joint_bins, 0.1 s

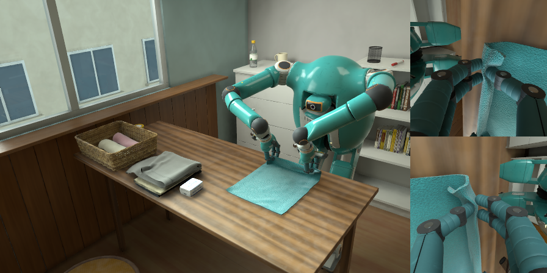R joints 88 46 -76 93 109 -93 -114, 368 -102 816, -55 0 -84, -84 1 55, 1, tips 0 -14 145, 12 3 148, -12 4 147. L joints 111 43 -109 92 -49 73 54, 368 93 820, -56 0 -83, 83 0 -56, 2, tips 0 19 144, 12 -1 147, -12 1 147. Torso joints 435. Base. Camera 1623 623 1557, -67 -62 -40, -66 75 -6

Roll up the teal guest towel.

127 119 128 106 136 116 117 0 128 128 128 128 128 128 128 128 128 122 120 130 107 136 145 118 0 128 128 128 128 128 128 128 128 128 128 128 128 128
